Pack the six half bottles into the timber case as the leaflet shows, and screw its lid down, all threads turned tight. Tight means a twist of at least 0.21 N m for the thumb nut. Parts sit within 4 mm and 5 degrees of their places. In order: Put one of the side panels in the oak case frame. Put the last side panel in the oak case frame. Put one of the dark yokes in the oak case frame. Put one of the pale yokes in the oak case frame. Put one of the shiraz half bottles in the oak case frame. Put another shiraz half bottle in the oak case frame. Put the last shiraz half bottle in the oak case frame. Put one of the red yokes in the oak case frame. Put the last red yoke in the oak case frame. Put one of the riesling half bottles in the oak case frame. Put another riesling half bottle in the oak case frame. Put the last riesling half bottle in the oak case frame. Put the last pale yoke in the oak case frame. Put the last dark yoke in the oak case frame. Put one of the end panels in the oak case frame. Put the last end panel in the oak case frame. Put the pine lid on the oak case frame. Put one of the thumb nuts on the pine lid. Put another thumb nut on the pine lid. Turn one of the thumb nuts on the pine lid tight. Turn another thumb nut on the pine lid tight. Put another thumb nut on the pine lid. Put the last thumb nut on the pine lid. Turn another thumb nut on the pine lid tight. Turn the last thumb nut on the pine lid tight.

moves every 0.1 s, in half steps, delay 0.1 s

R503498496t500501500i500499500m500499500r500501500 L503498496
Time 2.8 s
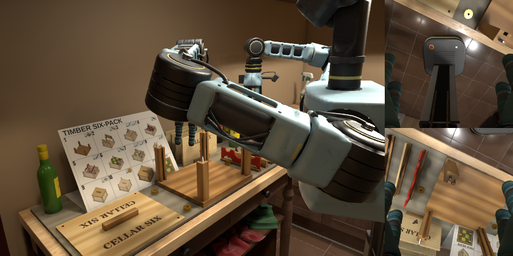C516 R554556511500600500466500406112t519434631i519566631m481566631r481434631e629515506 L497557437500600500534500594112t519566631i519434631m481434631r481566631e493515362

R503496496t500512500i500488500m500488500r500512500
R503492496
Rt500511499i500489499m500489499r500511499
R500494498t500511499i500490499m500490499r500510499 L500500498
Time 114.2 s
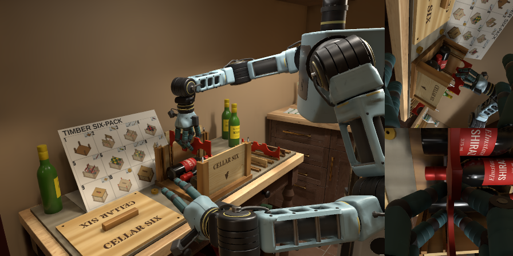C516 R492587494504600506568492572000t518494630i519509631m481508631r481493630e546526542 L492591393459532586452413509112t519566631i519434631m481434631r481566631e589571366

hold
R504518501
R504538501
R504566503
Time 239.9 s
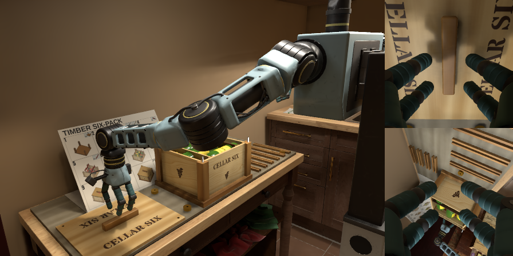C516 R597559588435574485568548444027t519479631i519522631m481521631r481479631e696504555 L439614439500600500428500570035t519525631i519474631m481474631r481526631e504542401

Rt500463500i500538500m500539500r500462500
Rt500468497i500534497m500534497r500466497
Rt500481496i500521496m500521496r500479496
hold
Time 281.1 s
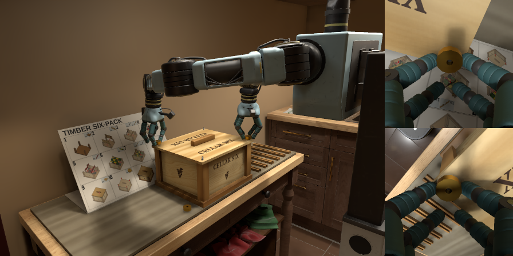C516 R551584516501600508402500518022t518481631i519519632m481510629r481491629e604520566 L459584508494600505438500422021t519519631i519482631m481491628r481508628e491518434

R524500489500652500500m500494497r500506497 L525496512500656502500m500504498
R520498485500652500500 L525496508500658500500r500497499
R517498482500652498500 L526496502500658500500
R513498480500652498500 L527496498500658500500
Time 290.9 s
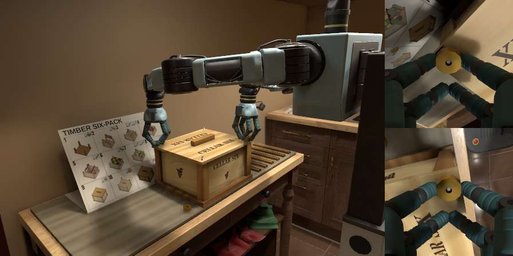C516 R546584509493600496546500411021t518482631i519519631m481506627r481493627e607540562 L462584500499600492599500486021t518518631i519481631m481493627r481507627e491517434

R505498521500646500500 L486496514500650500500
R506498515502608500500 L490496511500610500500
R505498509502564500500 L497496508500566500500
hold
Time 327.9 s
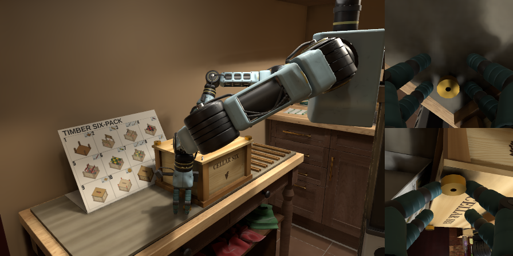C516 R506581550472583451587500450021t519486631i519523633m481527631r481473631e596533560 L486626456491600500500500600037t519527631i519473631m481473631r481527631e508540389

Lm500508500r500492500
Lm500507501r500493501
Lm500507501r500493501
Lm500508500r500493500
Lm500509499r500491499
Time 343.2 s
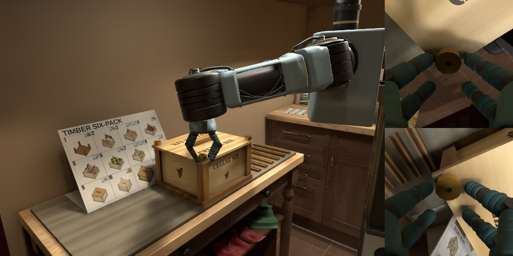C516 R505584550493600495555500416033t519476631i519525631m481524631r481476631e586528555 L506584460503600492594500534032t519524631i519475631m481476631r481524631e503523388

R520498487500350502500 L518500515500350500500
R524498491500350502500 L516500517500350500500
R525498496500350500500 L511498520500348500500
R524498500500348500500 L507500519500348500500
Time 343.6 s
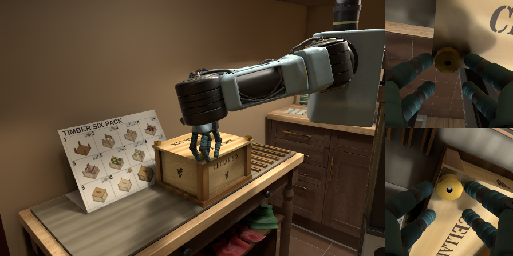C516 R507584548498600492596500472033t519476631i519525631m481524631r481476631e586527555 L508584462508600496550500586032t519524631i519475631m481476631r481524631e503525388

R524498504500348500500 L503498521500348500500
R523498507500348500500 L497500520500348500500
R521498511500348500500 L493498519500350500500
R518500515500348500500 L489498519500350500500e501506504
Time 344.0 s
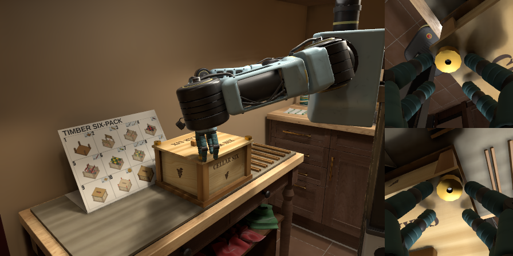C516 R511584549505600493581500558033t519476631i519525631m481524631r481476631e585525555 L508584466508600503463500593032t519524631i519475631m481476631r481524631e504527387

R513498518500348500500 L488500514498350500500e499502504
R511498520500348500500 L484500512500348500500e501506504
R505498521500350500500 L483500508500348500500e501508504
R501500520500350500500 L481498503500348500500
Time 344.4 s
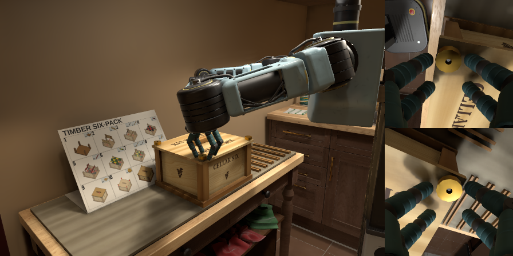C516 R513583551508600498524500597033t519476631i519525631m481524631r481476631e585524555 L506584468504600507412500547032t519524631i519475631m481476631r481524631e504528388

R497498520500350500500 L480498499500350500500
R493498519500348500500 L481498493500350500500
R489498517500348500500 L481500489500348500500
R486500512500348500500 L484498485500348502500
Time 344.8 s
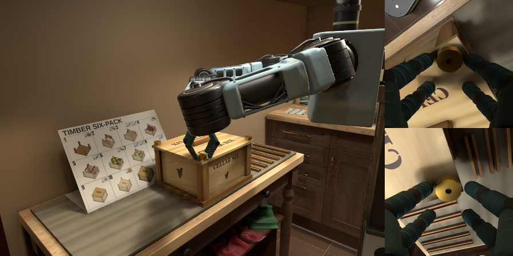C516 R512583555507600505439500579033t519476631i519525631m481524631r481476631e585522556 L502584468497600508408501460032t519524631i519475631m481476631r481524631e505530387

R484500510500356500500 L486500484500356502500
R487498506500394500500 L492498487500394502500
R493498503500436500500 L497500491500438500500
L501498496500472500500
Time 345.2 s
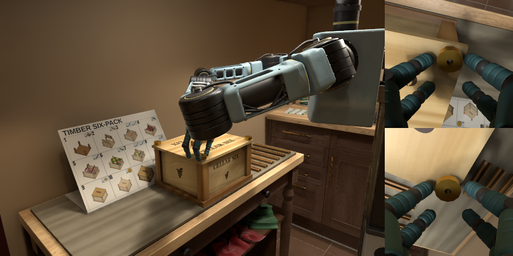C516 R510584557502600508403500525033t519476631i519525631m481524631r481476631e585521556 L500584466493600504452500412032t519524631i519475631m481476631r481524631e505532388

hold
hold
hold
R504498499502502502500t500505500i500494500m500495500r500505500 L502500498500502500500t500495500i500506500m500506500r500495500
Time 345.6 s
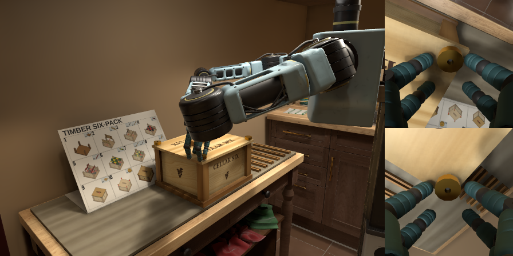C516 R509584557502600508401500513033t519476631i519525631m481524631r481476631e585521556 L500583466492600503463500407032t519524631i519475631m481476631r481524631e505532388

R504500499502506502500i500490500 L502502498500506500500t500490500m500510500r500490500
R507500497502510502500t500505500i500495500m500495500r500505500 L502502498500510500500t500496500i500506500m500505500r500496500
R507500497500518500500t500501500i500494500m500495500r500505500 L504500501500518500500t500502500i500506500m500505500r500495500
R510500498500542500500i500500499m500495500r500505500 L507500505500542500500t500497499i500505498m500502499r500498499
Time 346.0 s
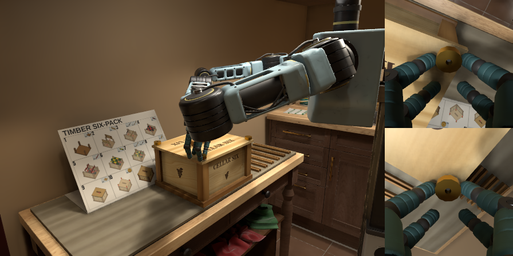C516 R509584557501600509402499517023t519480632i519519632m481518631r481482631e586521556 L500584466493600503459500409025t519521631i519480632m481483631r481518631e505532387

R513500496500572500500t500504499i500493498m500496499r500504499 L509500509500570500500t500492498i500510497m500508498r500492498
R517498492500604500500t500508497i500487495m500492496r500508496 L513500510500604500500t500490498i500511496m500509497r500491497
R518498487500630500500t500511496i500483493m500488494r500512494 L517498511500630500500t500493498i500508497m500506498r500494498e495486503
R519498483500644500500i500484494m500490496r500510496 L521498511500644500500t500492497i500510496m500504498r500496498e494482501
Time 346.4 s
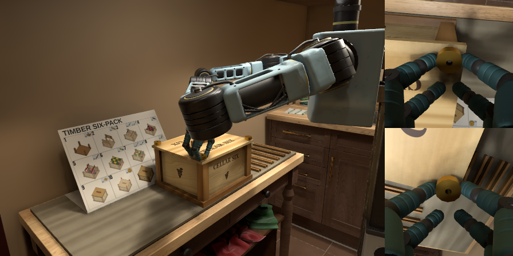C516 R511584556504600508415500552021t518481631i519518631m481512629r481488629e586521556 L501584467494600505429500430021t519519631i519481631m481490629r481511629e505532388

R517498480500652500500i500484494 L525498508502652500500i500512495m500503498r500497498
R513498478500656500500m500498499r500502499 L526498502502654500500t499491497i500514495m500504498r500496498
R508498475500656502500 L527498498502656500500t499490497i500515495m500504498r500496498
R504496474500656502500 L525498494500656500500
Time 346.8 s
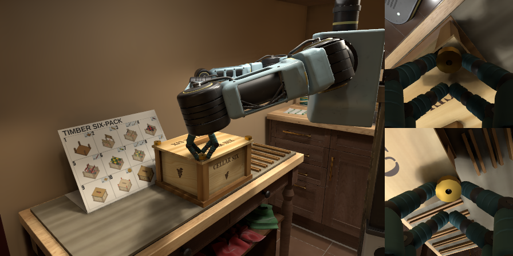C516 R513584553508600502478499598021t518481631i519518631m481507627r481493627e585523556 L504584468500600508400500502021t519519631i519481631m481493627r481507627e504529387

R498496475500656502500 L524498489500656500500t500490497r500497499
R493496477498656500500 L520498485500656500500
R489496478498656500500 L517498482500656500500
R487496482498656502500 L513498478500656500500
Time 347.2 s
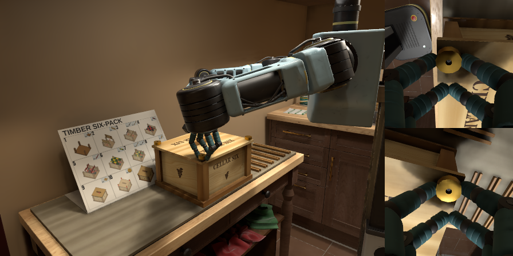C516 R512584550507600496557500582021t518481631i519518631m481507627r481493627e586524556 L507584467506600505434500575021t519518631i519481631m481493627r481507627e504528387

R482496485500656502500 L509498477500656500500
R481496491500658502500 L504498476500656500500
R479496495500658500500 L500498476500656500500e495482505
R480496499500656500500 L493498477500656500500
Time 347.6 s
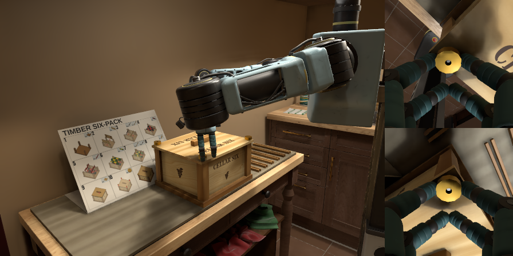C516 R509584548501600492599500513021t519481631i519518631m481507627r481493627e586526555 L509584464508600499510500599021t519518631i519481631m481493627r481507627e504526387

R479496505500656500500 L489498478500658500500
R482496510500656502500 L487498482500658500500
R484496514500656502500 L482498485500656500500
R489496517500656502500 L481498491500656500500
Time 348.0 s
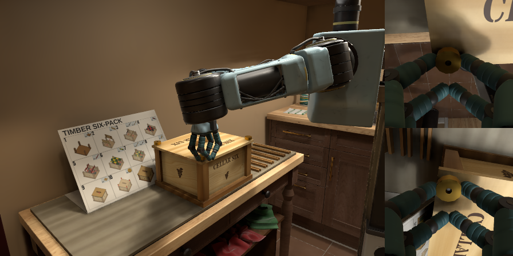C516 R506584549495600494576500436021t519481631i519518631m481507627r481493627e586527555 L507584460505600493581500559021t519518631i519481631m481493627r481507627e503524387

R493496519500658500500 L479498495500656500500
R497496520500658500500 L478498501500656500500
R501496520500658500500 L479498505500656500500
R507496521500656500500 L480498509500656500500
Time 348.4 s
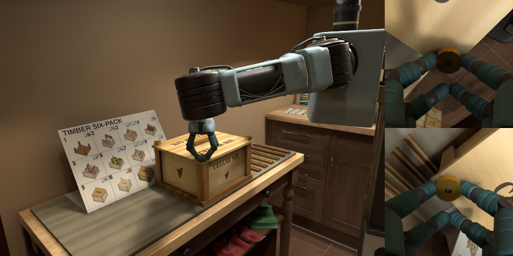C516 R504584552492600500504500400021t519481631i519518631m481507627r481493627e586528555 L503584459498600492598500481021t519518631i519481631m481493627r481507627e503522388

R511496520500656500500 L484498514500656500500
R516496517500656500500 L487498516500656500500e497484506
R518496515500650500500e496516489 L491498519500648500500
R515496508500612500500e495510491 L496498516500610500500
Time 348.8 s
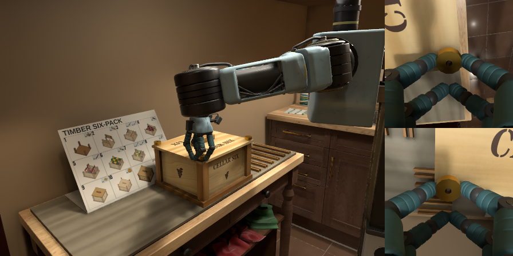C516 R506584555494600506429500430021t519481631i519518631m481507627r481493627e586529555 L500584462493600495552500415021t519518631i519481631m481493627r481507627e503521388

Re495510491 L499498510500566500500
R506496501
hold
hold
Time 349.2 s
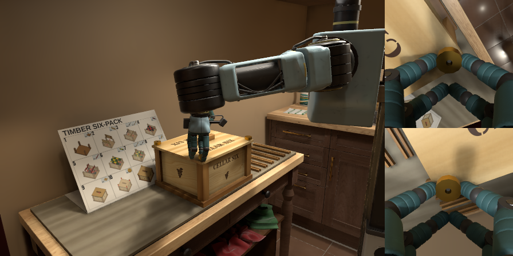C516 R507584556497600508408500461021t519481631i519518631m481507627r481493627e586531554 L500584463492600498517499401021t519519631i519482631m481493627r481507627e502519388

hold
R502496498500498500500t500507498i500488496r500502500 L502498498502498500500t500493498i500511496
R502496498500496500500t500502500i500496499m500499500r500501500 L502498498502494500500t500498499i500504499m500501500r500499500
R500496498500486500500t500499500i500501500m500501500r500499500 L503498496502486500500t500501500i500499500m500499500r500501500
R500496498500472500500t500497500i500503500m500503500r500497500 L505498495500472500500t500503500i500497500m500497500r500503500
